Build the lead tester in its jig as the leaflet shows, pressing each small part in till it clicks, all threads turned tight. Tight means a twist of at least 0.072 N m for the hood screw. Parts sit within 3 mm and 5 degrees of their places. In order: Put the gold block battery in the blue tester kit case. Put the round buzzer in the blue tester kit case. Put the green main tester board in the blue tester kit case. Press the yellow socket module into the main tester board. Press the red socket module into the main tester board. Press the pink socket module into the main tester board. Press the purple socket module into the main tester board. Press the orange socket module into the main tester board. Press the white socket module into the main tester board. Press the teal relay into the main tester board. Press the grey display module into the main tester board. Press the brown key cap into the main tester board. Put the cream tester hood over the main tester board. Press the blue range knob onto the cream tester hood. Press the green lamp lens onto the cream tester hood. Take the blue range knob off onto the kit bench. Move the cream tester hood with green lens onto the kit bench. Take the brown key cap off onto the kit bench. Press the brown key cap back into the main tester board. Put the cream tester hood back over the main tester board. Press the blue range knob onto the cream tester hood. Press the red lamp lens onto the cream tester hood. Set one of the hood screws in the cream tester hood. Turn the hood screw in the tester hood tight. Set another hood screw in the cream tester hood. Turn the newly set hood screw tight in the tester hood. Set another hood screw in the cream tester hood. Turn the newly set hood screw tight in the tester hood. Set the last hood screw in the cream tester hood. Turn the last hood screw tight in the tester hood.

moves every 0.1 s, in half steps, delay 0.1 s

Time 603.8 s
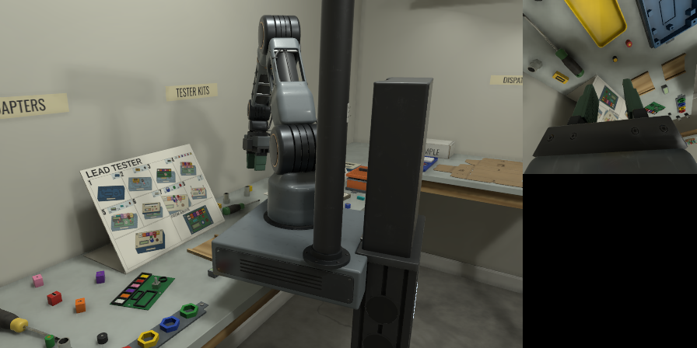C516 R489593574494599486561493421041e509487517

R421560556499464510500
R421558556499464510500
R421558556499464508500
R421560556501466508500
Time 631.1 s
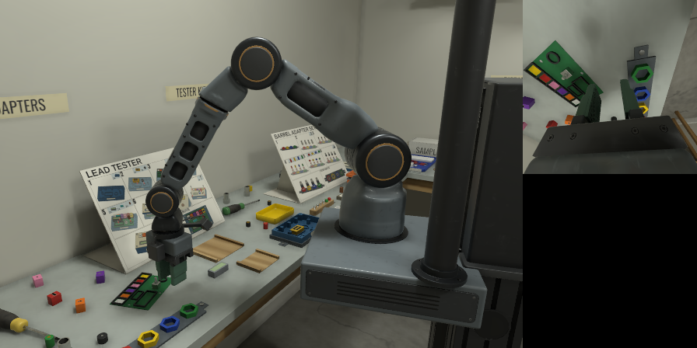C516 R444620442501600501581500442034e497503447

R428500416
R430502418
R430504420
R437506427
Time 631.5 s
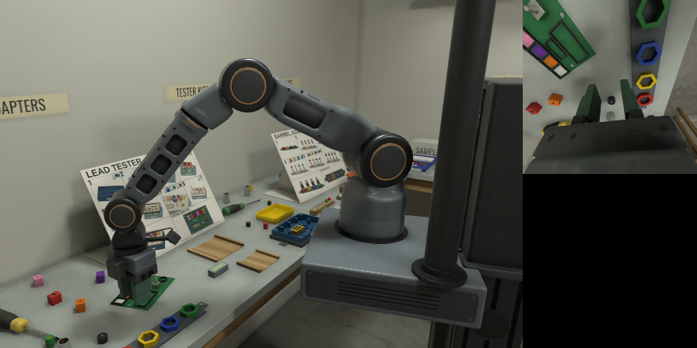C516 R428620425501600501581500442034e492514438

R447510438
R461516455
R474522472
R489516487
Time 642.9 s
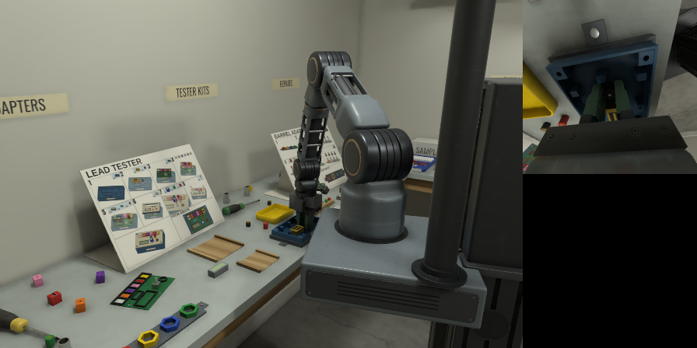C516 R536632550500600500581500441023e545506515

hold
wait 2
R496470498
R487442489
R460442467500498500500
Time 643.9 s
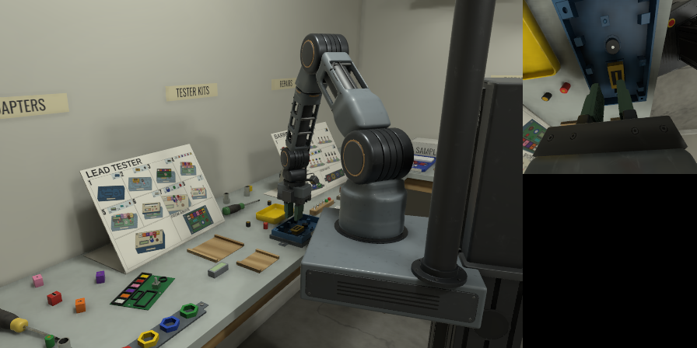C516 R522621538500600501583500445023e536494502

R413500427500490500500
R414500425498488500500
R414500425498488500500
R413502427500490502500
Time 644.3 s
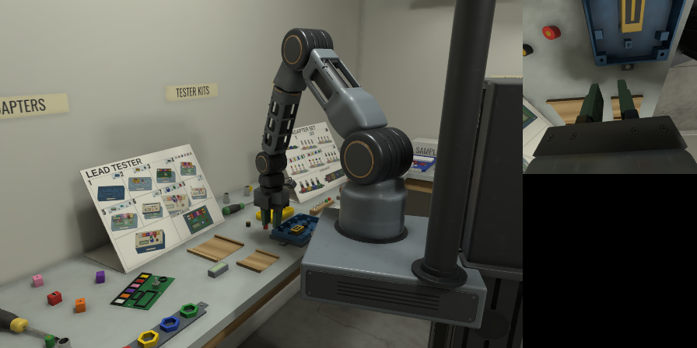C516 R504620522501600501588499452030e524493493

R413502427500490502500
R414502425498488502500
R412502425498488500500
R413502427500490500500
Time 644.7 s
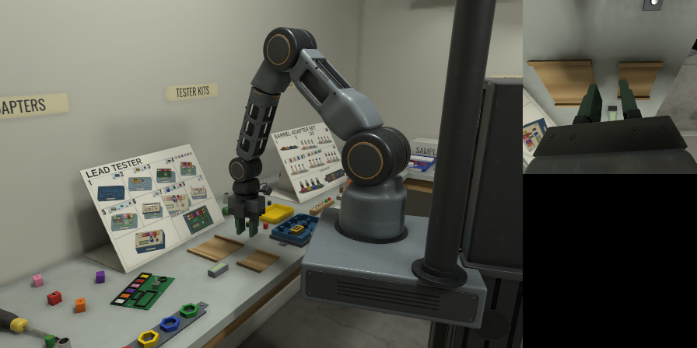C516 R483620504501600500592499460030e513495483

R413500427500490502500
R414500425498488502500
R414502425498488500500
R413502427500488500500
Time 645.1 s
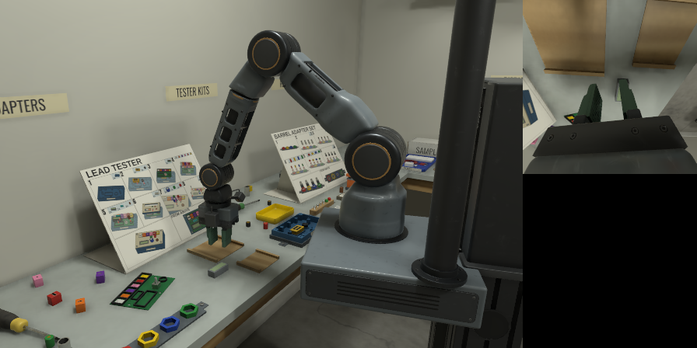C516 R465621489501600500595499467030e505498473

R413502427500490502500
R413502427498490502500
R415502427498490500500
R425504434500492500500
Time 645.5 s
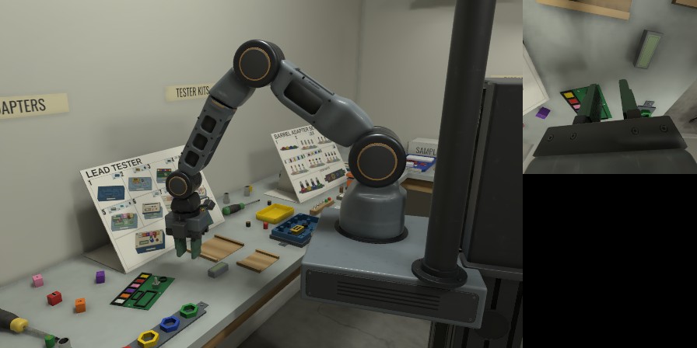C516 R449621475500600500597500474030e497504464

R436508445
R453514460
R470518476
R485514489
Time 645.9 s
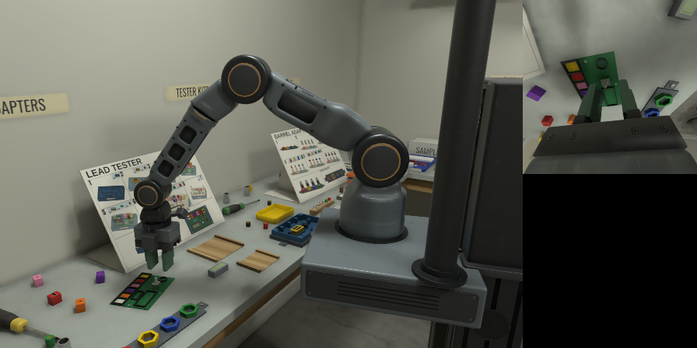C516 R437623465501600501597499476030e492511458

hold
hold
R500498500
hold
hold
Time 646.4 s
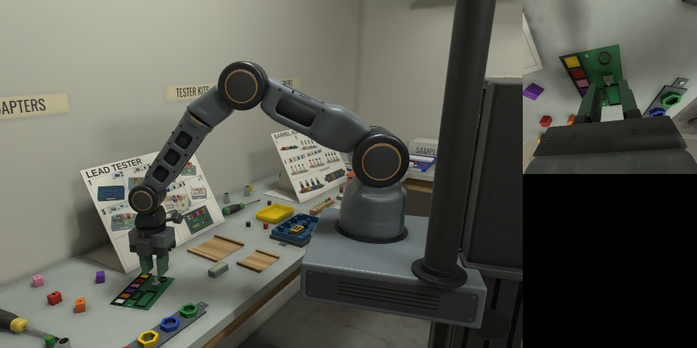C516 R435624464500600500597500476030e492512458

R500500500500498500500
hold
hold
R500522502
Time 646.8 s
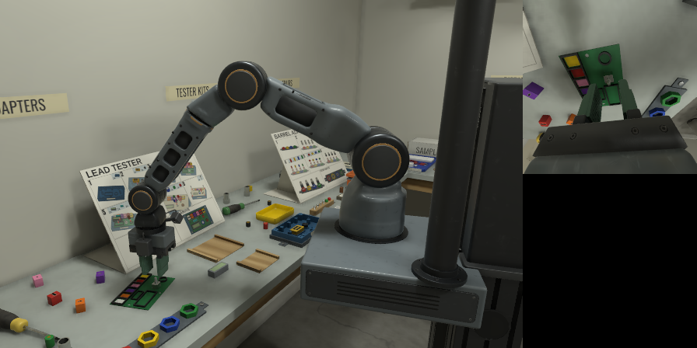C516 R435624464500600500597500477030e492512458

R498544504
R498548504
R500538502498500502500
R500520500
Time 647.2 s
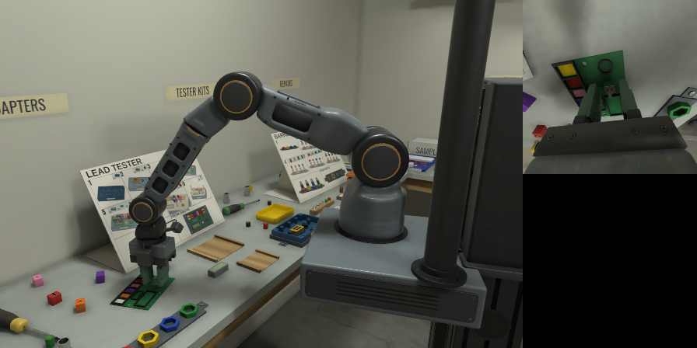C516 R435634464500600500597500477030e489518459

R500506500500500500500
hold
hold
R502500500
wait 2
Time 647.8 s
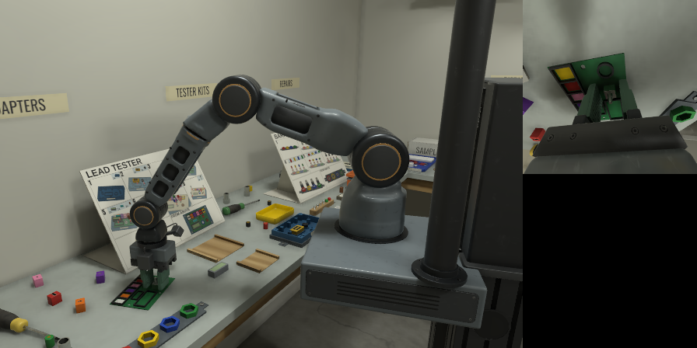C516 R435634464500600500597500477030e489519459

hold
R500500500500500500470
hold
hold
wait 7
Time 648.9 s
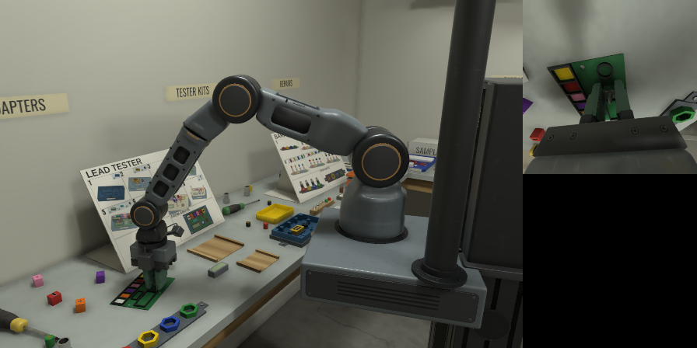C516 R435634464500600500597500477015e489519459

hold
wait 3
R502468502
R510438507
R532428527500502500500
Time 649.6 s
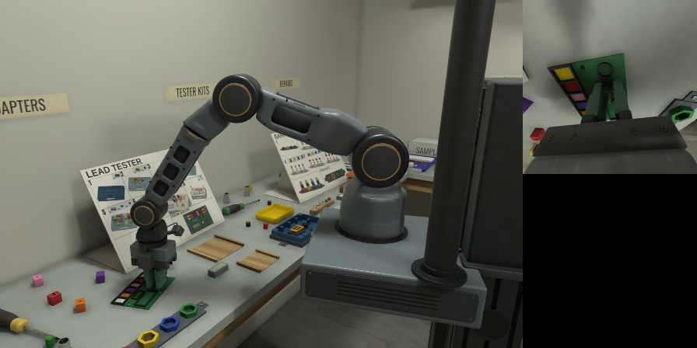C516 R435629465500600500597500477015e491514459

R559440547500504500500
R577460562500508500500
R587480567500510500500
R589494569500510498500
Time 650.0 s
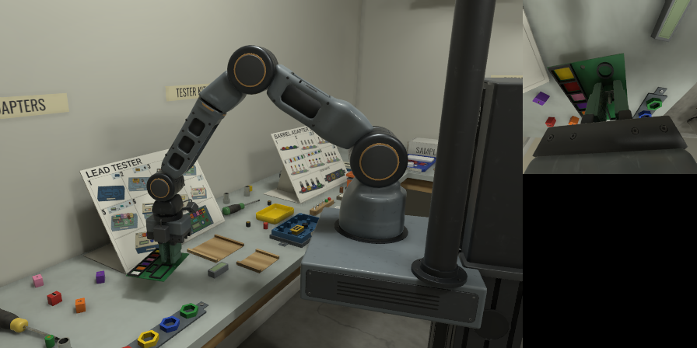C516 R449619475499600500596501473015e500501465

R589498569500510498500
R591500569500510500500
R591500569500512500500
R591500571500512500500
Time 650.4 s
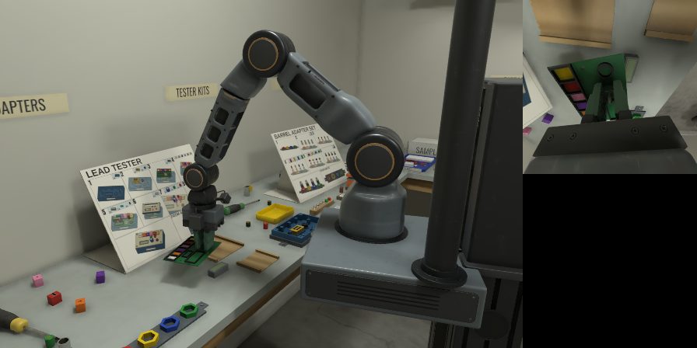C516 R470618491500600499594500465015e509495475

R589500571502510500500
R589500571502510498500
R591500569500510498500
R591500571500512500500
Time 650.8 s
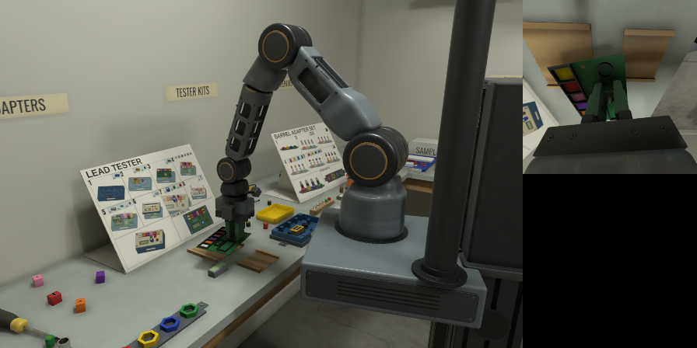C516 R490618506500600500591500457015e518492484

R591500571500512500500
R589500571500510498500
R589500571502510498500
R591500571502512500500
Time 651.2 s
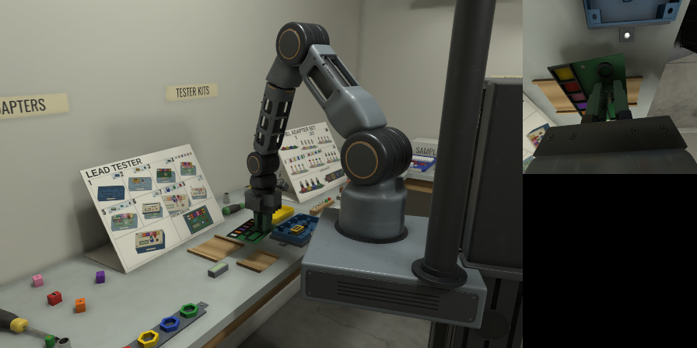C516 R506618519500600499587500451015e529491494

R591500571500512500500
R591500571500510498500
R589502569500510498500
R581506562
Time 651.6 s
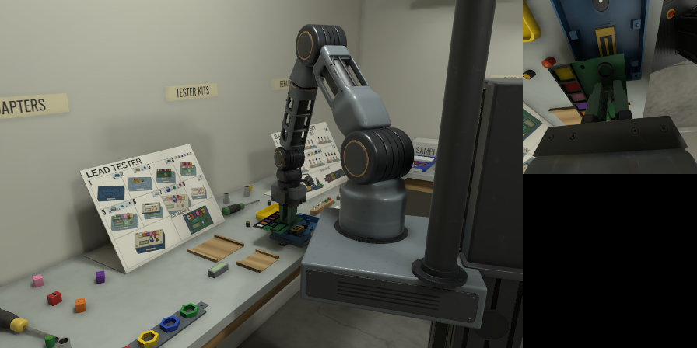C516 R526618533500600500583500444015e541492502

R570512556502504500500
R547520540
R528524524
R513516513
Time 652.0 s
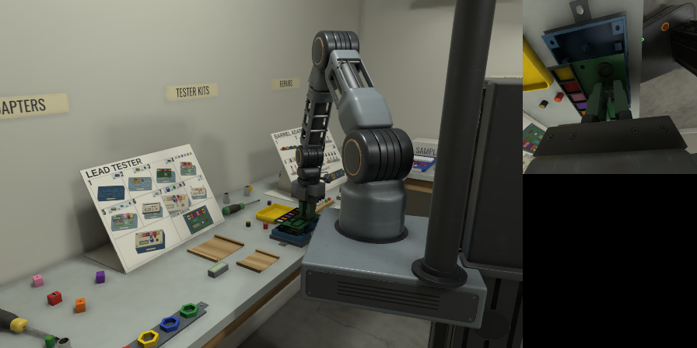C516 R539621543500600500581500442015e547496508

hold
hold
hold
hold
R500510502
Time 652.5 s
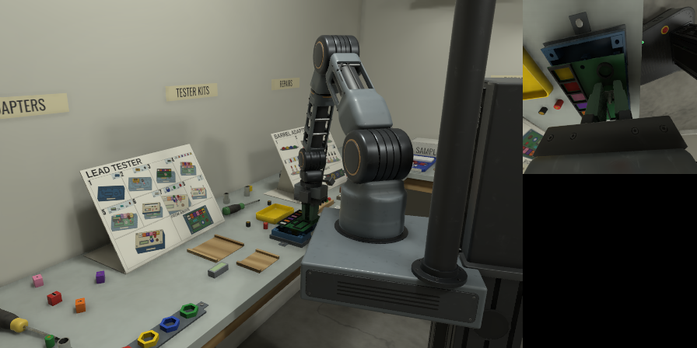C516 R540623544500600500581500442015e548496509

R500520502498500500500
R500516502
hold
hold
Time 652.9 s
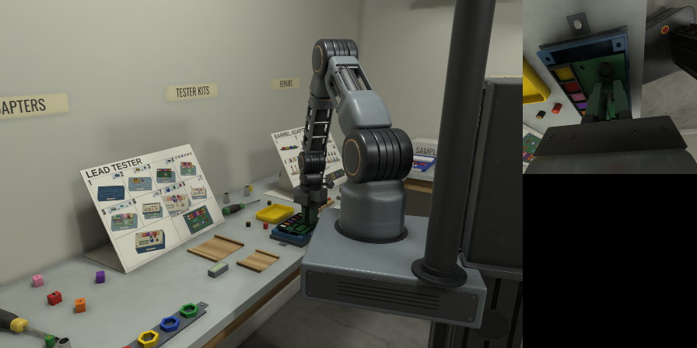C516 R540626544500600499581500442015e547499511

hold
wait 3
R500502500
hold
R500504500
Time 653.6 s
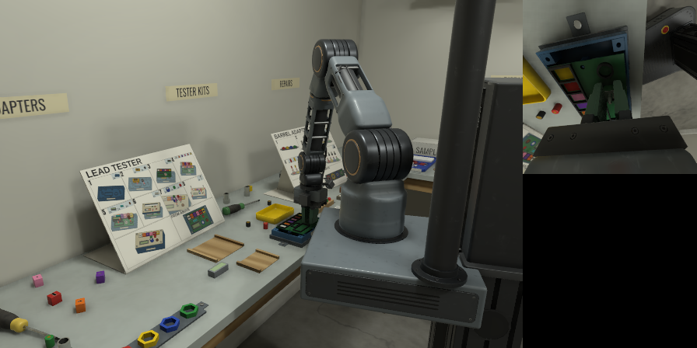C516 R540626544500600499581500442015e547499511

R498504498
R498504498
hold
R500504500500498500500
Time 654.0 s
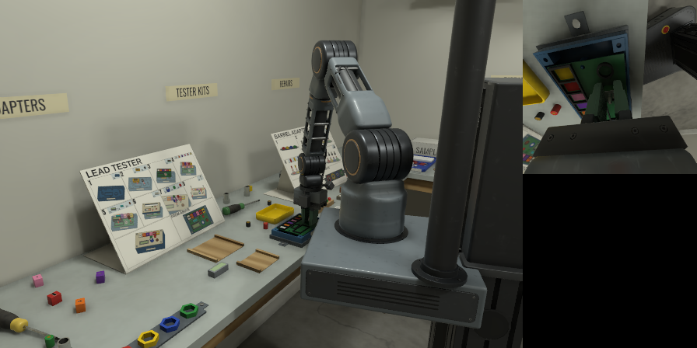C516 R539627544500600500581500442015e547499511

R500508500
R500506500500500500500
hold
hold
hold
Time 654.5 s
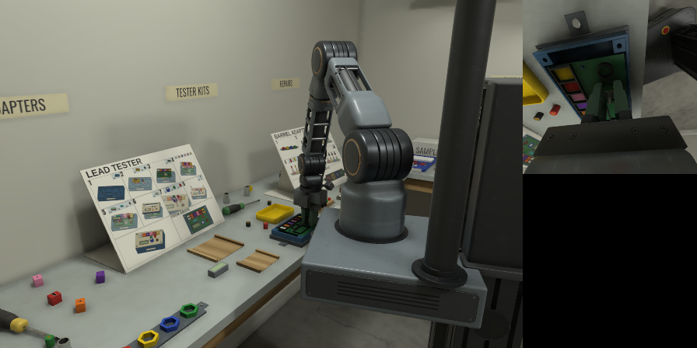C516 R539627544500600500582500442015e547500511

hold
R500504500
R500504500500500500510
R500502500500500500505
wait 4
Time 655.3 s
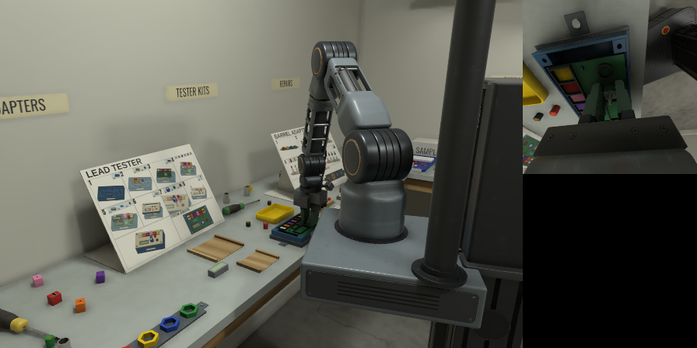C516 R539627544500600500582500442020e547500511

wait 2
R498470502
R491444507500504500500
R468446522500518500500
R445468536500534500500
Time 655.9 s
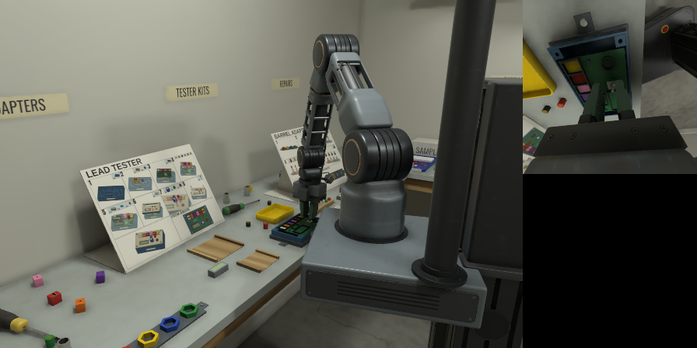C516 R537619546500600500578500438020e547495507

R436482543500548500500
R441490540500552500500
R449492532500548500500
R458496527500540500500
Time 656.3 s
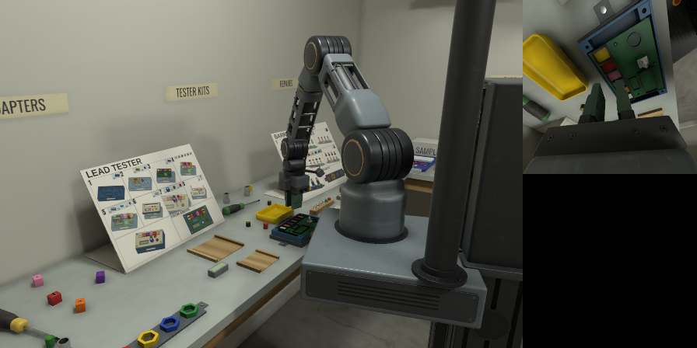C516 R524616555500600500552500415020e541498508

R466496521500528500500
R475498516500516500500
R485498509
hold
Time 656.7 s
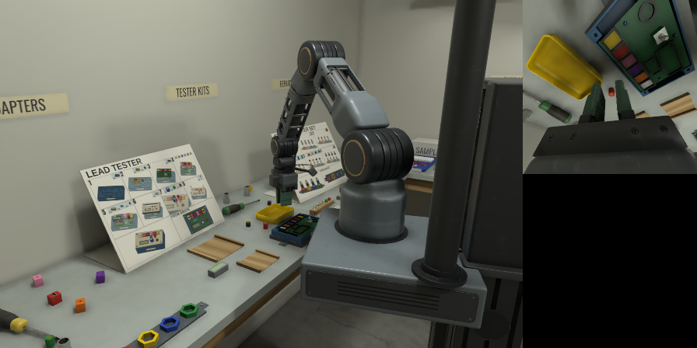C516 R519615558500600500539500408020e538500509

hold
hold
B503500498
B510500495
R500500502500502500500 B521500489
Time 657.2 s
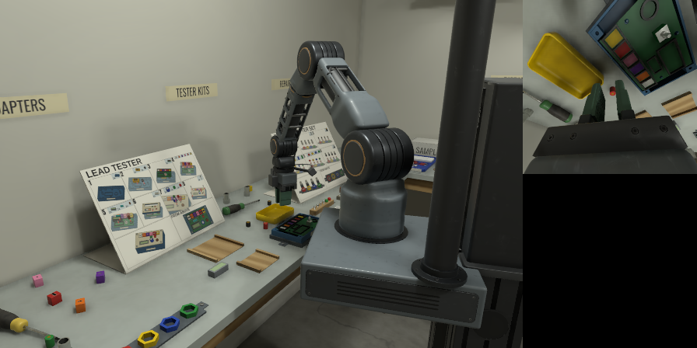C516 R518615558500600500539500408020e537500509

R498502502 B533499482
R498502502500500500500 B544499476
B552499474
B558498472
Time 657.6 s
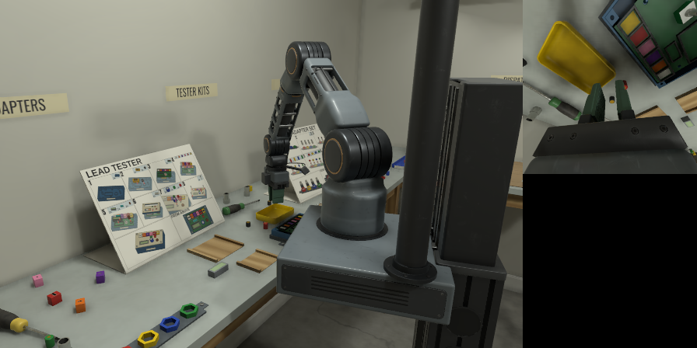C516 R510615566500600500534500406020e524500517

R500500500 B564498468
B567498468
B568498469
B566498468
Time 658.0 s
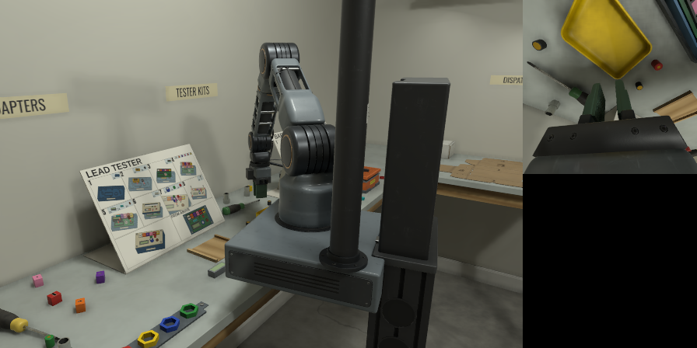C516 R495615581500600500525500403020e505500531

B562498471
B557498474
B550499477
B541499482
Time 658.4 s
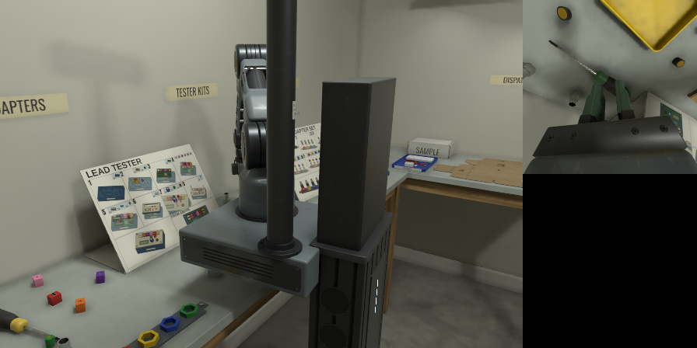C516 R481615597500600500516500401020e489500545

B530499486
B519499490
B508499497
hold
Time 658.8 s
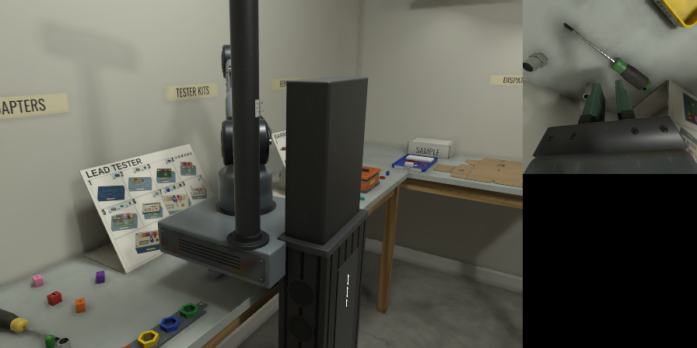C516 R477615603500600500513500401020e483500550

R500498498
hold
hold
hold
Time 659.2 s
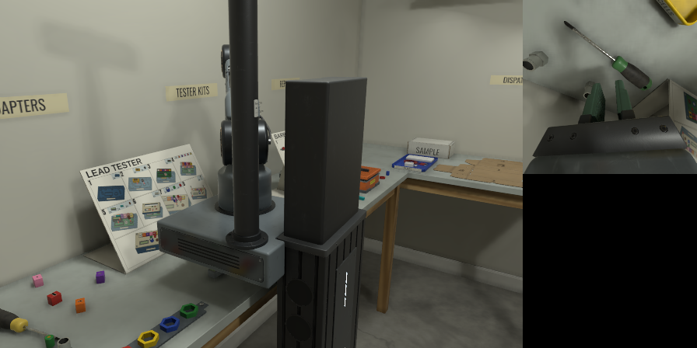C516 R477615603500600500513500401020e483500550

hold
R500502526502492500500 B500500500
R500506556506482500500
R504510583510468499500
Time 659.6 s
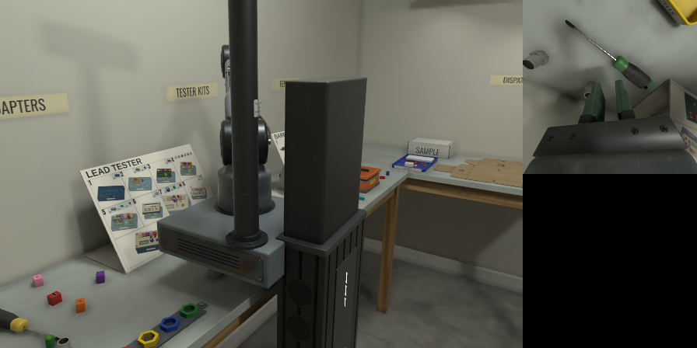C516 R477616608500600502519502402020e483503552

R505510597516454499500
R508510603518448497500
R512508603518446495514
R517506596518450495500
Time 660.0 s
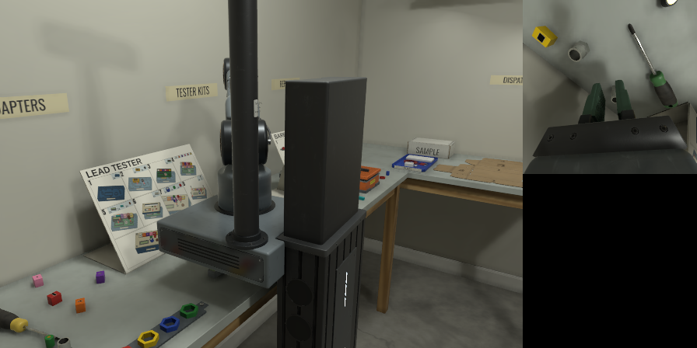C516 R479618630499599513553511416020e484514559

R520504584516456495500
R522502576515460493500
R525504570515462493500
R527510564513470493500
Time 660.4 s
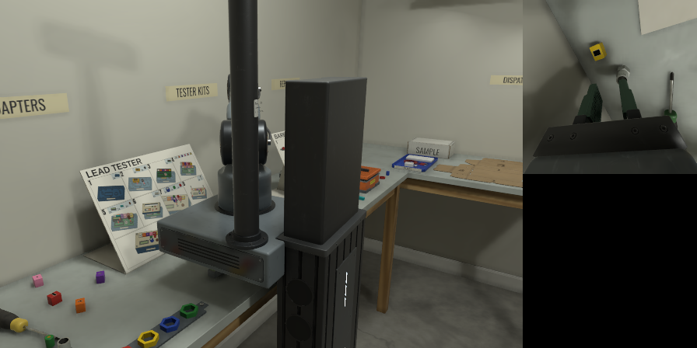C516 R483618645498598522574516434034e487525563

R524518554510478495500
R513526535
R507528517502496500500
hold
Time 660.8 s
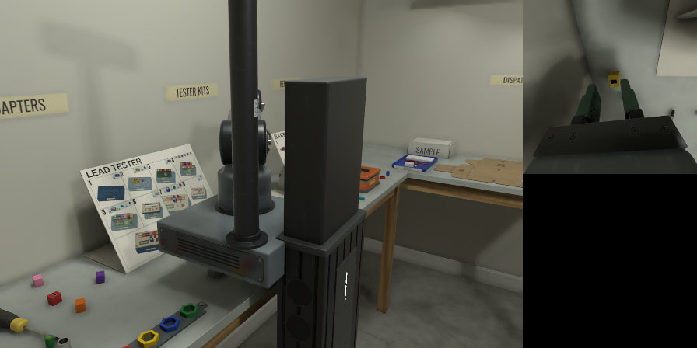C516 R487624654498596526582517446034e489536566

R502504500
R500500500
hold
hold
hold
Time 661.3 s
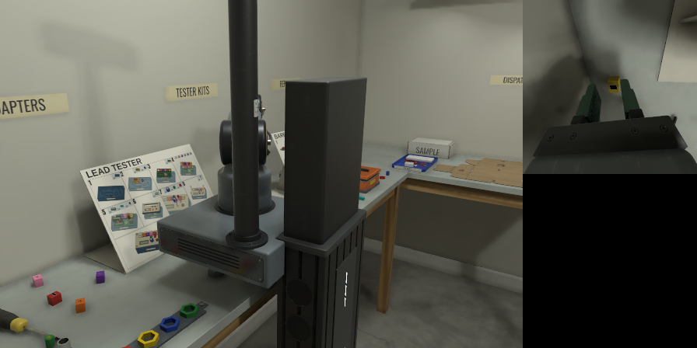C516 R487624654497596527582517446034e489537566

R498520500500502500500
R496540500
R498546498500504498500
R500534500
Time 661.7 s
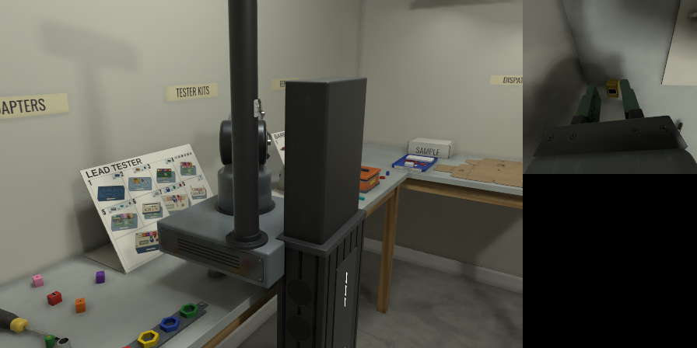C516 R487631654498596527582517445034e488542567

R500518500
hold
hold
hold
hold
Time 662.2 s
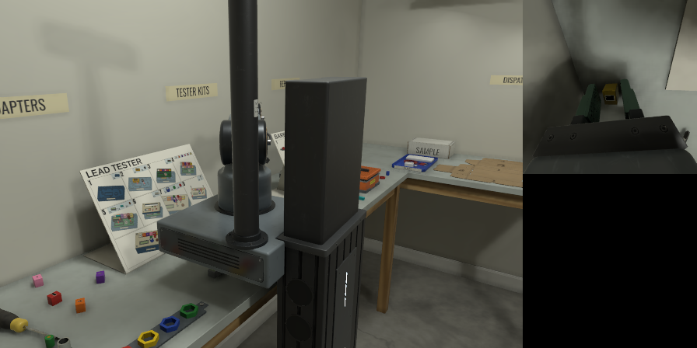C516 R487633654499596527581516444034e488544567

hold
hold
R500500500500500500466
hold
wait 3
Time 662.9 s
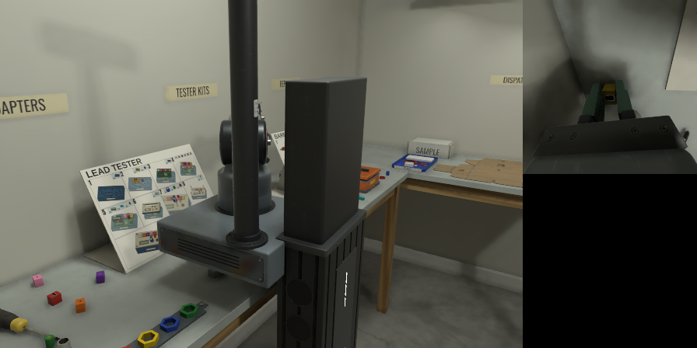C516 R487633654499596527581517444018e488544567

hold
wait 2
R500472500
R500444498
R497432484
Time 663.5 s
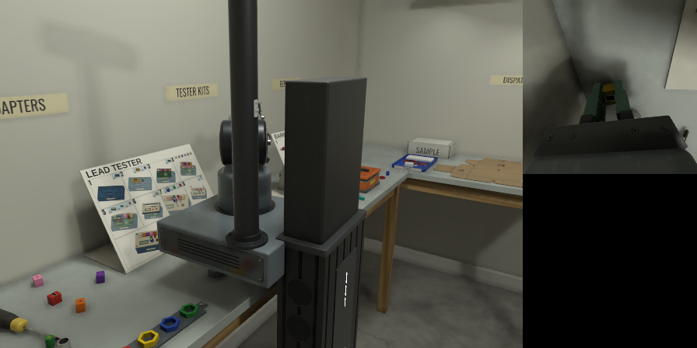C516 R487629654499596527581517444018e488539566

R495442465
R493458441
R490476419
R487488403
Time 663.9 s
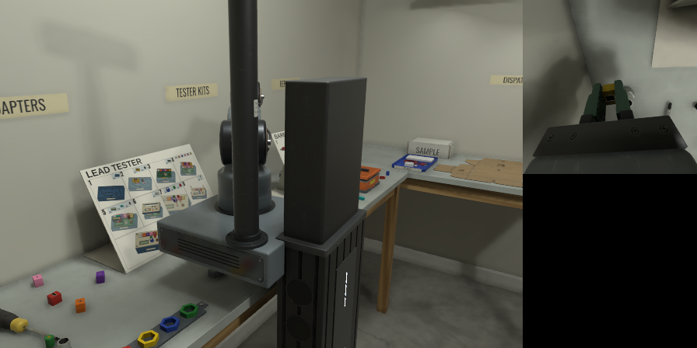C516 R486618645499596527581517444018e488519561

R490496397
R496500401498506502500
R503502414496514504500
R507502434494520504500
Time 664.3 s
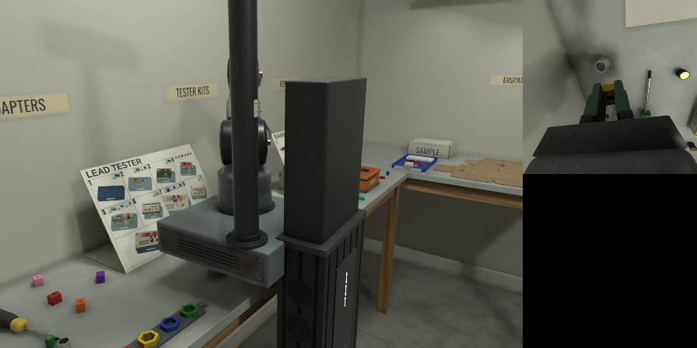C516 R484617624499596527580517442018e487505554

R510502449492522503500
R514502455492526503500
R520502453492530501500
R524500452492534501500
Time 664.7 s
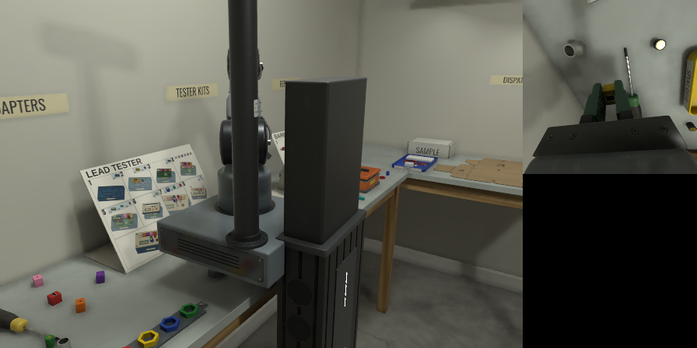C516 R487618611501598521565515426018e488501551

R528500450492536503500
R534502450492536503500
R536502451492536501500
R536500453490536499500
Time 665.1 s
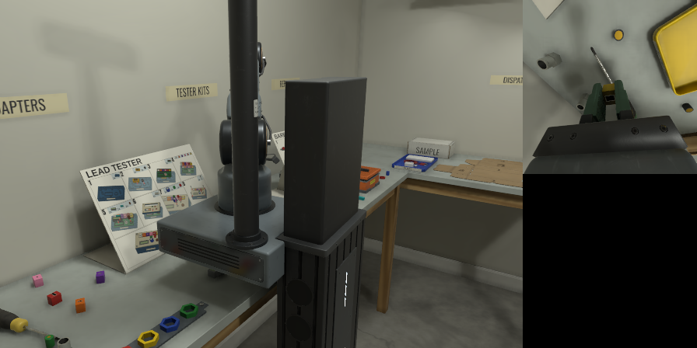C516 R493618602504599516546513412018e491497548

R538500455492538499500
R540500455492536499500
R540500455494536500500
R539500457494536498500
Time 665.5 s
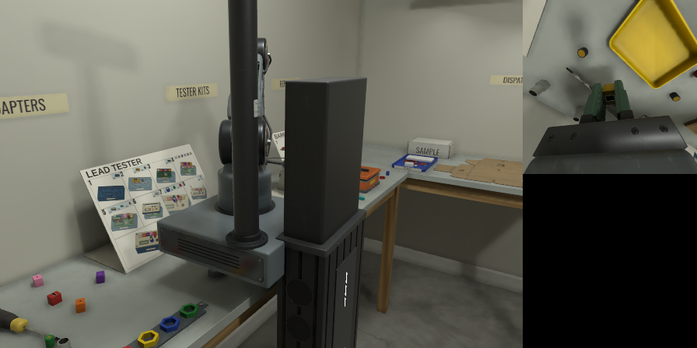C516 R502618591507599508517507402018e495495545

R541500457492536497500
R543500459492538497500
R543500459494538496500
R543500459494536496500
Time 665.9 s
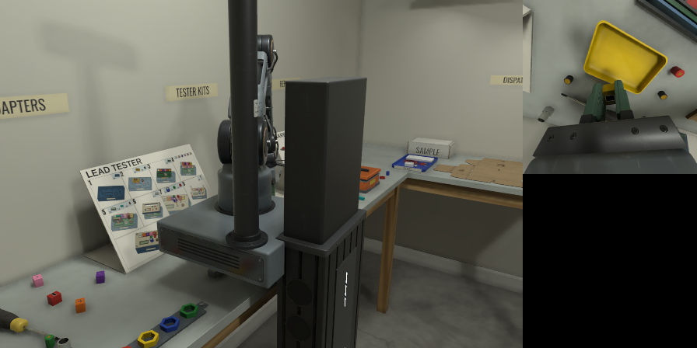C516 R511618582511599501489502401018e499493543

R543500459494536496500
R543500459494536494500
R543500459496536494500
R543500459497536492500
